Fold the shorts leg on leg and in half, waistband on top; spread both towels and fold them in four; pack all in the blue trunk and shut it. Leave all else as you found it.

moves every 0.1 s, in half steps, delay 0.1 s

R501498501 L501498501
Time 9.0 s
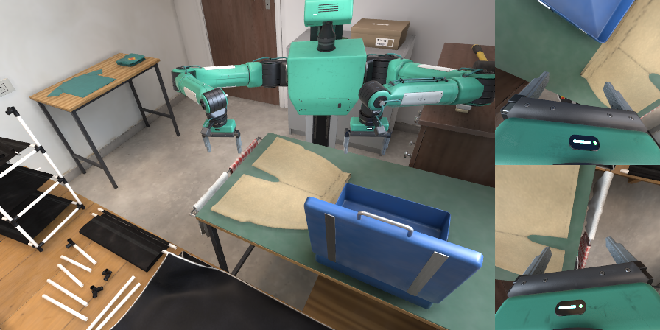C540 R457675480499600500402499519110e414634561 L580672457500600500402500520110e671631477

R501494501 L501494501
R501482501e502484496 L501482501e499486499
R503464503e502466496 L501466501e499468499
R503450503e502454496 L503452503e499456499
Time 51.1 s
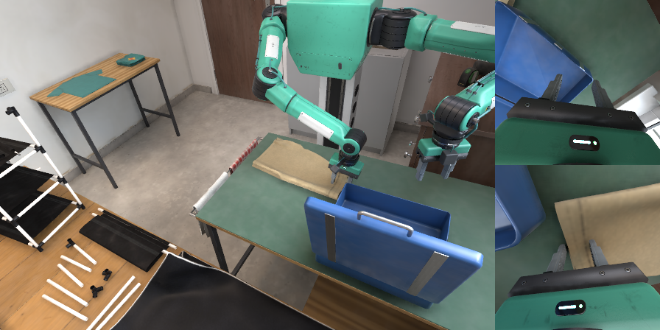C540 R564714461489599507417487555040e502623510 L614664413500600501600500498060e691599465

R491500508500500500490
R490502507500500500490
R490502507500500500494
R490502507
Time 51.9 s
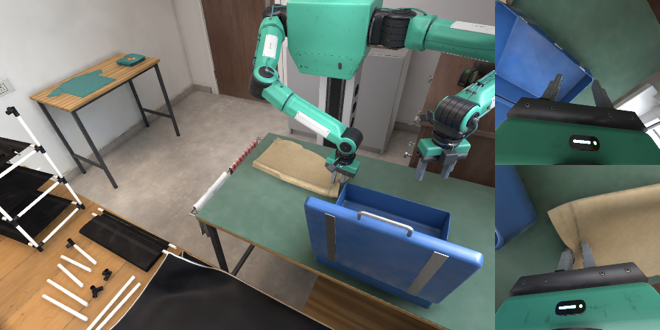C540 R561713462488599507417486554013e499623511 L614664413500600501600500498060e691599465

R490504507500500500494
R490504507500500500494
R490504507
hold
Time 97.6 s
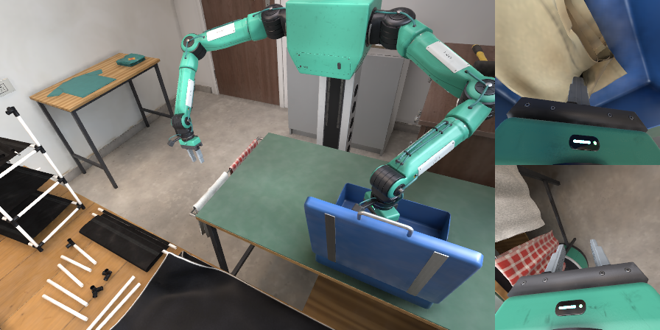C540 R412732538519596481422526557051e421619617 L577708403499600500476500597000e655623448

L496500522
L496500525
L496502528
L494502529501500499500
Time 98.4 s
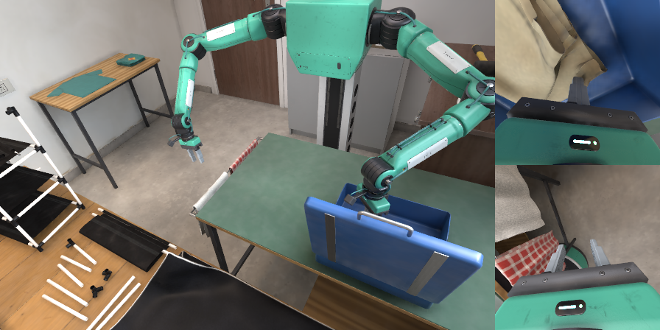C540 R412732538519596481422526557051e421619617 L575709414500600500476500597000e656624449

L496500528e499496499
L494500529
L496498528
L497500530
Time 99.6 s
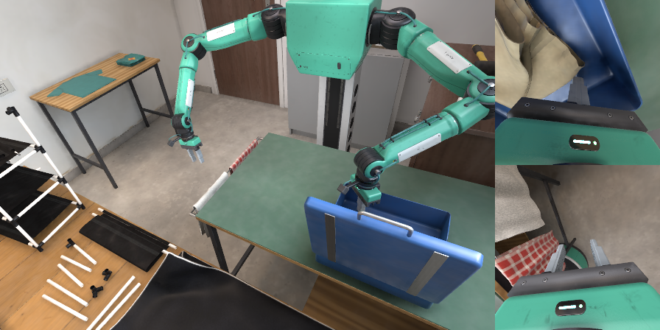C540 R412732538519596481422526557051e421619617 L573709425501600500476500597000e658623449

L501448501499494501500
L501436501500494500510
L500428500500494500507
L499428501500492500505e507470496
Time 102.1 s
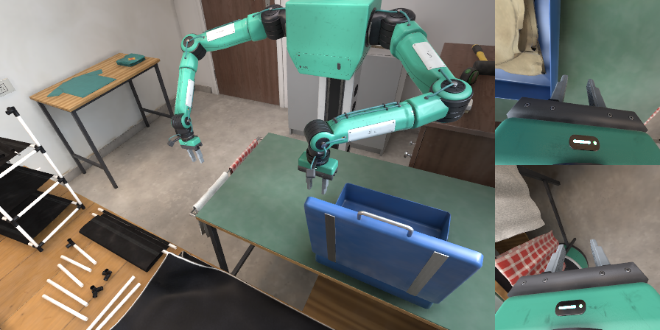C540 R412732538519596481422526557051e421620617 L534681426500600500416501555039e627618442

B500500499
B500498489
B499495472
B498493455
B498491446
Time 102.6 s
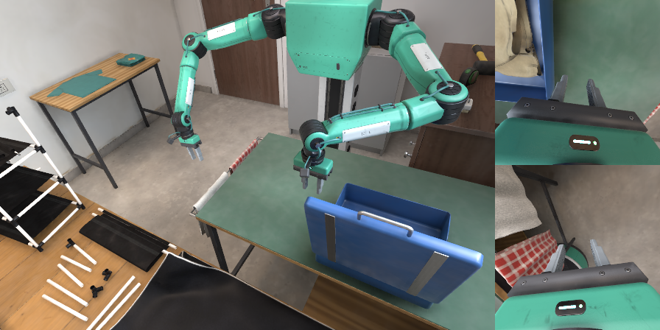C540 R410732544518597481424526560051e421620624 L528681428500600500419500558039e621618441

B499491446
B499492455
B499496473
hold
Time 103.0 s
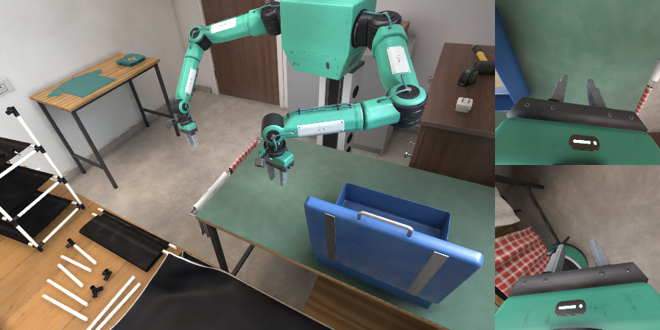C540 R402732574515596478434526570051e426620650 L501681442501600499428501570039e595618439

hold
hold
hold
R500500503
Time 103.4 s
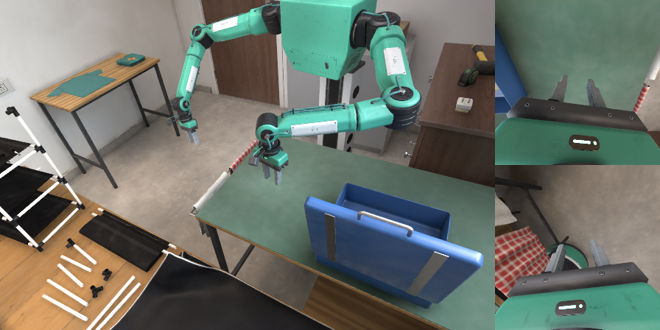C540 R402732577514597478435526572051e427620653 L499681442500600500429500571039e593618439

hold
hold
hold
R504492496 L502498509
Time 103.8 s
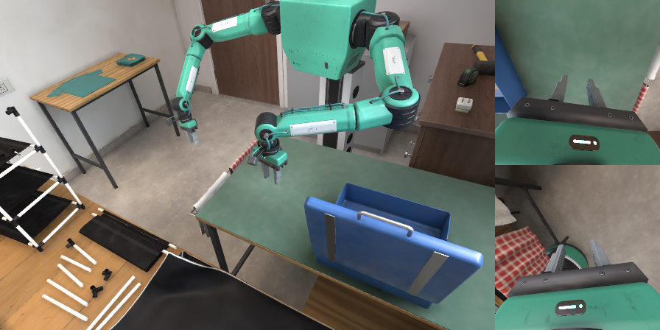C540 R402732577514596478435526572051e427620653 L499681443500600500429501571039e592618439

R506488492501498501500 L502498517500498500500
R508484488 L501498528
R512480484501498501497 L501500534500496500500
R515476478503498503497 L501500543500494500500
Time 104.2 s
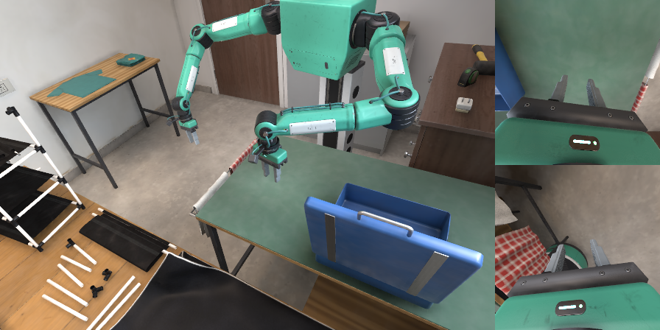C540 R402730575514597479434525571051e427619653 L499681446500600500429501570039e592618439

R518474475504496502500 L502500550500494500500
R521470470504496502500 L500500559501494501500
R523468466504494502500 L498500566501494501500
R526464463506494503500 L498502572500494500500
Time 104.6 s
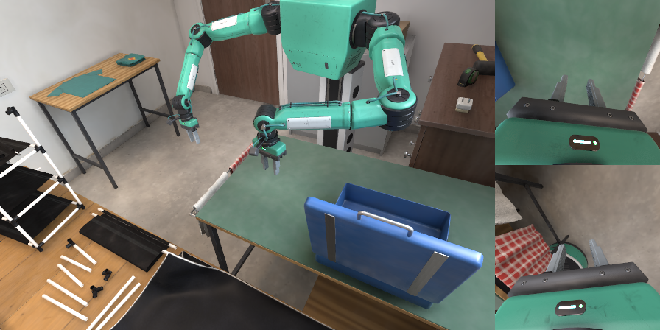C540 R406725570513597481433523570048e426617651 L499681456500600500426500567039e591619440

R526464463506494503500 L496504573500492500500e474506507
R529466460504494504500 L495504575500492500500
R532468460503494503497 L495502575500492500500
R532470460504496502500 L496504576500492500500
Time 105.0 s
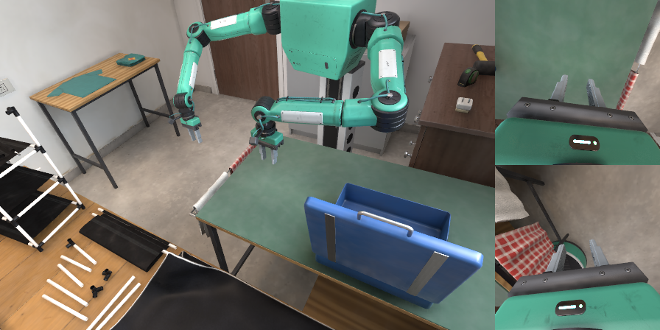C540 R411718562511598485429518568048e424615647 L498682472500600500422500563039e586621441

R530472462506496503500 L495504575501492501500
R532474460506494503500 L493504576501492501500
R533478462506494503500e491492457 L492506572500492500500
R536480459503494503500 L491506573500492500500
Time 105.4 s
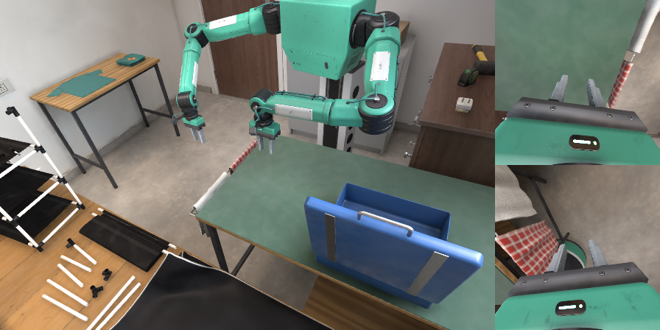C540 R417713554510599489426514566045e423614641 L496683488500600500418500558039e579625444

R535480458503494503497 L489506575500494500500e455512522
R537480458504496504497 L489506575500494500500e452510525
R538480455504496504500 L488506576
R540482455503494503500 L486506580
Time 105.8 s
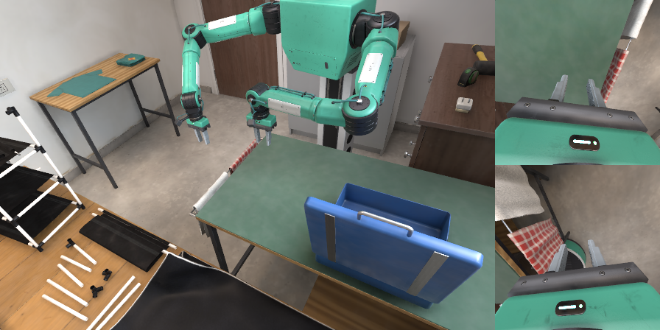C540 R424709545508599492423511563042e421612632 L494685504500600500416501554039e569627449

R540482455503494503500 L485508581
R540482455504496504500 L485508584
R542482454504496504500 L483510586501498501500
R542484457503494503500 L482512581e447514546
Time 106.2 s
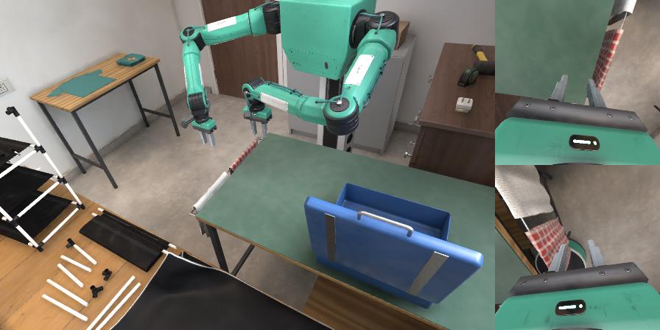C540 R432706535505600495421507560042e421612622 L490687522501600500415501553039e557632457

R543486458503494503497 L482514581
R541488462504496504500 L482514573
R543490464504496504500 L483516567
R543492467503494503500e507496451 L484520557
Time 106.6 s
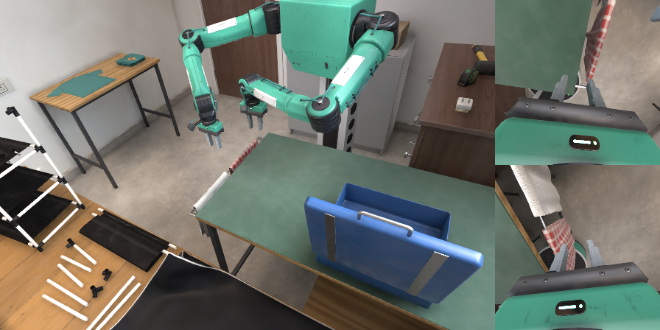C540 R440703526503600498418503558039e421612611 L486690539500600500415500552039e546635468

R541496471501494504500 L488522549
R539502475 L490528539
R538508479501496501500 L491536529
R533518483 L495544521
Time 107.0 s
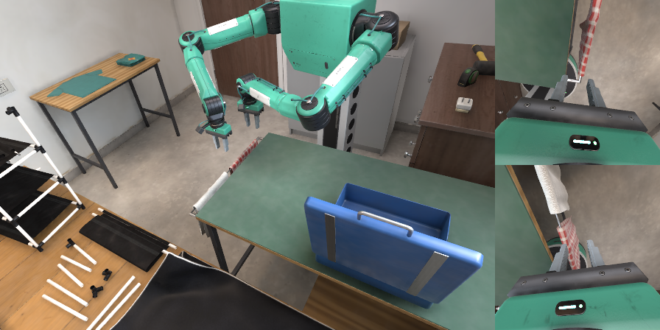C540 R449703519500600499416500555039e423612601 L482695550500600500415500552039e540639477

R528524486500496500500 L495548515
R522526488 L499546511
R520524490500498500500 L500540508e498514513
R517518492500498500500 L500532506
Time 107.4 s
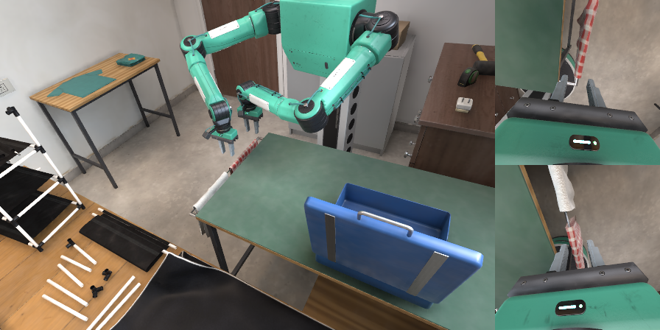C540 R454708516500600500415500553039e424615596 L481706554500600500415500552039e540644481

R512512495 L500522503
R507506496 L501510501
hold
hold
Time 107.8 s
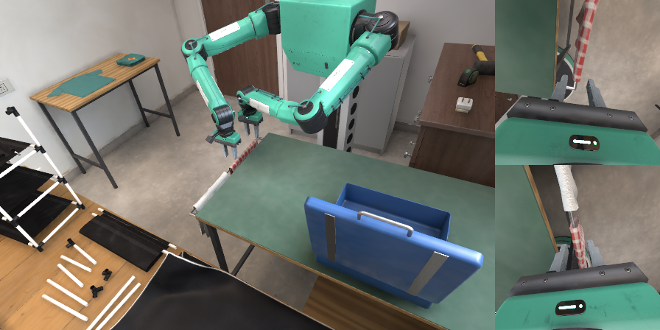C540 R457711515500600500414500552039e426618593 L481711554500600501415500552039e540646483

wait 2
R503502500 L503504500
R504506499 L503508500
R504514499 L503514503499498501500
R506518497 L503518503
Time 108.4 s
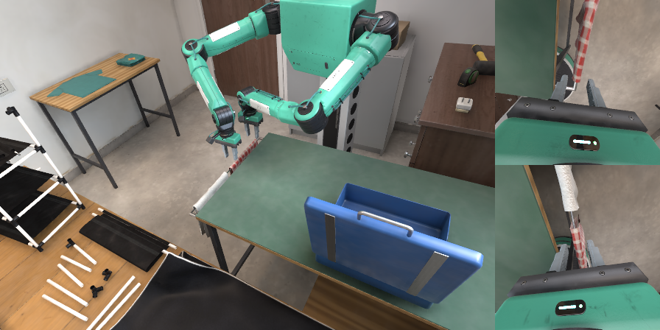C540 R457712515500600500414500552039e426618593 L481712554500600500415500552039e540647483

R506522497 L504522502
R504522499 L504522502
R503524500 L503522500
R503522500 L503522500
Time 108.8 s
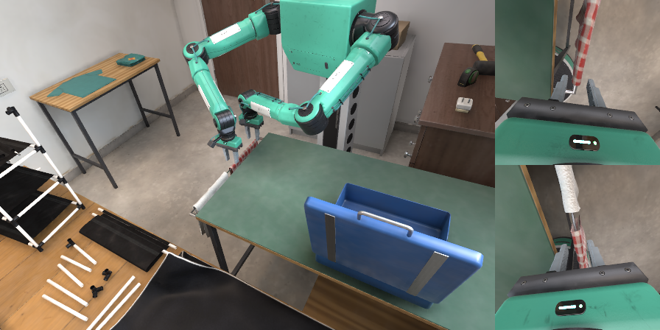C540 R457717514500600500414500552039e427621592 L481717555500600500414500551039e540649484

R503524500 L503524500
R501524499 L503522500
R501522501 L503522500
R501520501 L503520500
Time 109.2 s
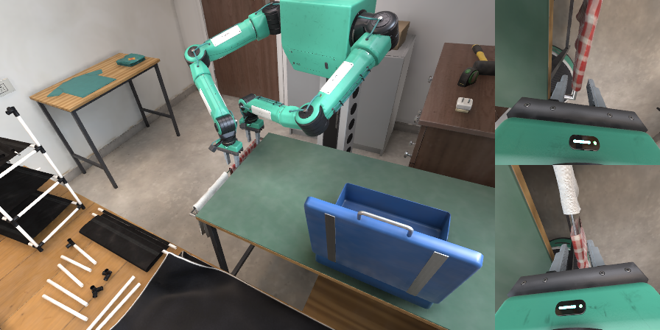C540 R457722514500600500414500552039e428624591 L481722555500600500414500551039e541651485

R501516501 L503516500e497500506
R503510500 L501510499e496498504
R503504500 L501504499
L503500500500500500500
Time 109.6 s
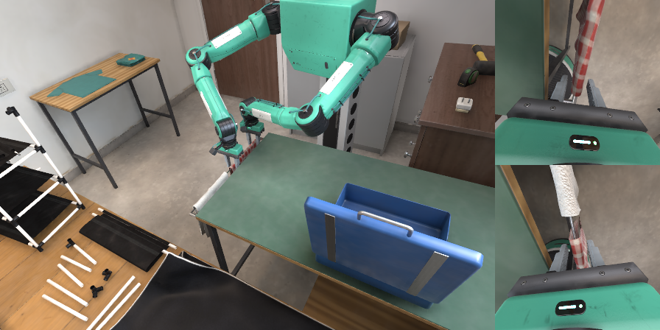C540 R457726514500600500414500552039e429626590 L481726555500600500414500551039e541652486

hold
hold
R501498499500500500497 L501498501500500500497
hold
R503498500501500501497 L503498500500500500497
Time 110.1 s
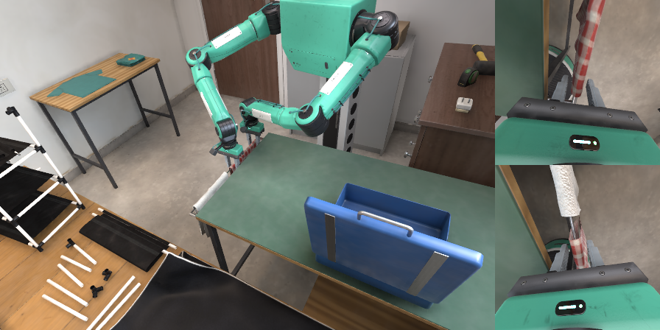C540 R457726514500600500414500552036e429626590 L481726555500600500414500551036e541652486

hold
R503496500499500501497 L503498500500500500497
hold
R501498501500500500497 L501498501499500501497
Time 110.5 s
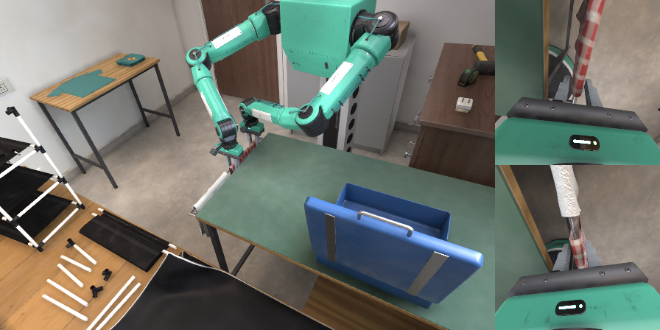C540 R457726514500600500414500552030e429626590 L481726555500600500414500551030e541652486

hold
R503498500500500500497 L503498500500500500497
hold
R503498500500500500497 L501498499500500500497
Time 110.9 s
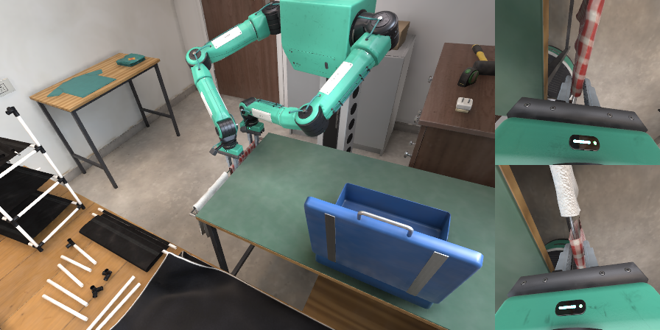C540 R457726514500600500414500552024e429626590 L481726555500600499414500551024e541652487

hold
R501498499500500500497 L503498500500500500497
hold
R503498500500500500497 L503498500500500500497
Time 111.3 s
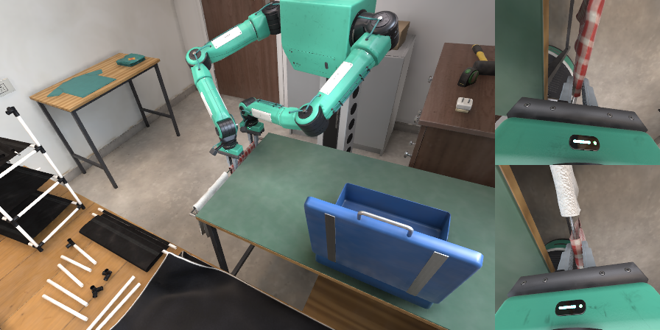C540 R457726514500600500414500552018e429626590 L481726555500600499414500551018e541652487

hold
hold
hold
hold
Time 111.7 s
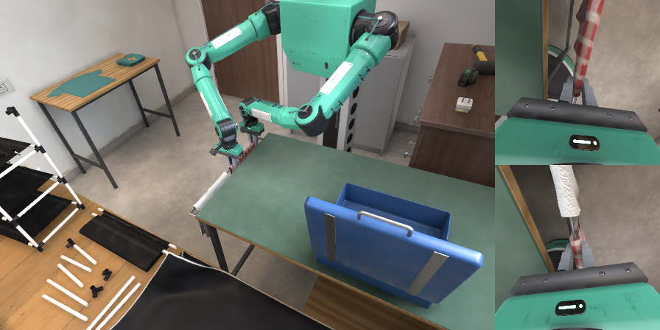C540 R457726514500600500414500552017e429626590 L481726555500600499414500551017e541652487

hold
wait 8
R503496500 L503496500
R503492500 L503494500
R503490500 L503492500
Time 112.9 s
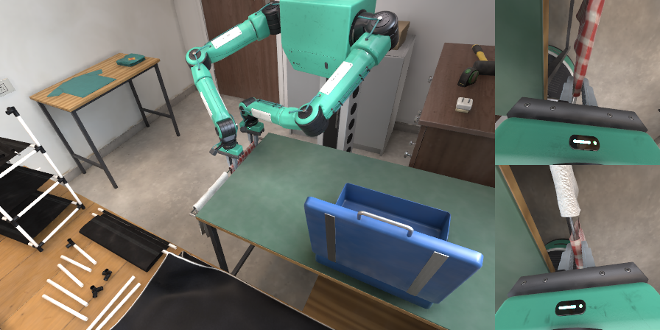C540 R457726514500600500414500552017e429626590 L481726555500600499414500551017e541652487

R503488500 L503488500
R503486500 L503486500
R503484500 L503486500
R503484500 L503486500
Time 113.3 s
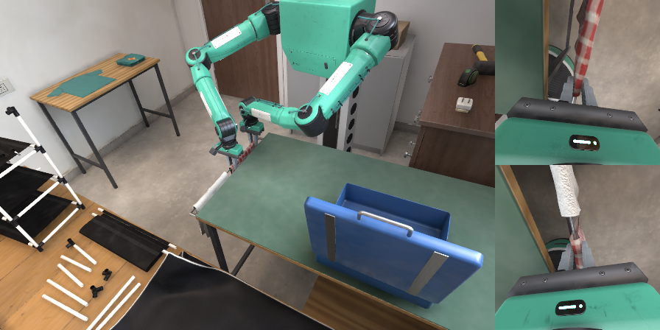C540 R457726514500600500414500552017e429626590 L481725555500600499414501551017e541652486

R503484500 L503486500
R503484500 L503486500
R503480500 L503486500
R503480500 L503486500
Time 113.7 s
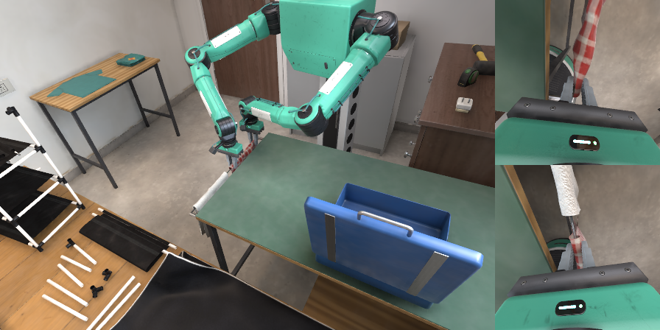C540 R457724514500600500414500552017e428625591 L481724555500600499414500551017e541652486

R503482500 L503486500
R503490500500500500497 L503486500
R503494500 L501486499
R503494500501500501497 L501486499500500500497
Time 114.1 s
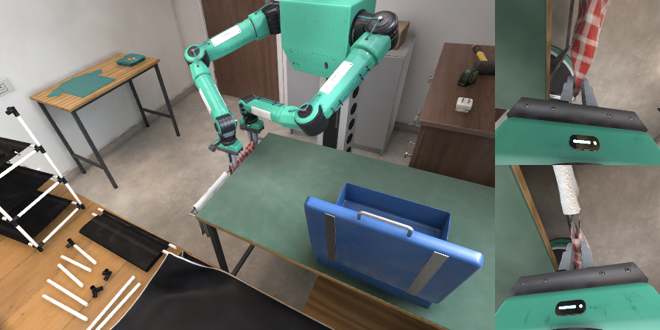C540 R457721514500600500414500552012e428624591 L481722555500600499414500551016e541651486

R501492501 L501488499
L503492500500500500497
R501496501 L503492500
L503494500500500500497
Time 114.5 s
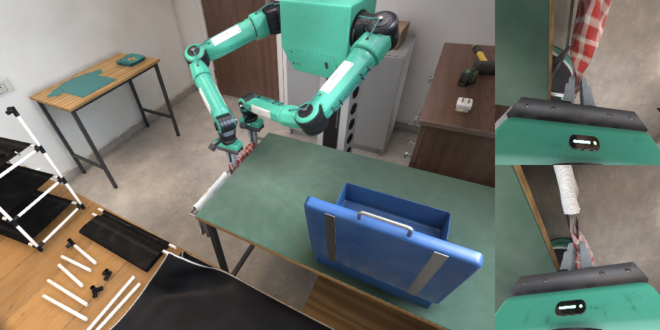C540 R457720514500600500414499552011e428623591 L481720555500600499414500551011e541650485

R503496500
L503500500500500500497
hold
hold
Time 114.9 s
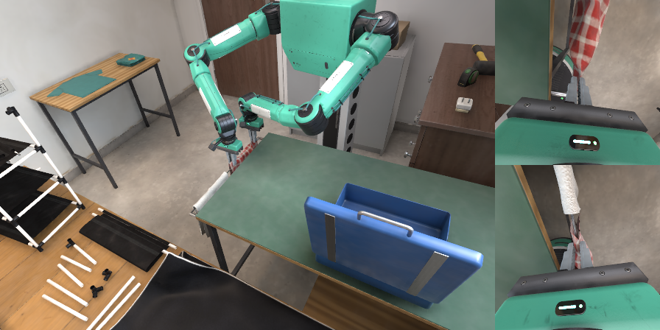C540 R457720514500600500414500552011e428623591 L481720555500600499414500551003e541650485

hold
L504498499
L504498499500500500507
hold
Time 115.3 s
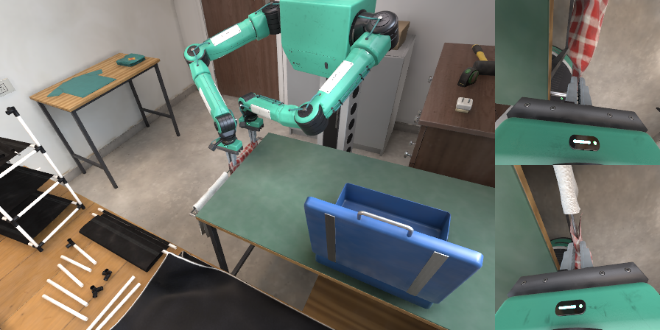C540 R457720514500600500414499552011e428623591 L480720555500600500414500551003e541650485

L504500499500500500507
hold
hold
L504498499
